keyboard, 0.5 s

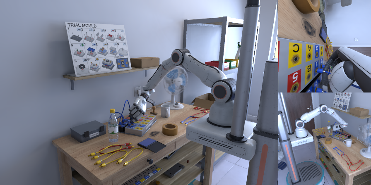R -68 572 1394, -70 70 -13, 19 0 -98, 0, tips 24 55 154, 26 79 156, 9 64 89, -14 60 80, -31 59 73. Base. Camera 641, 0 25 97, 100 0 0

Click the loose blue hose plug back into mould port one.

> d4 f12 w4
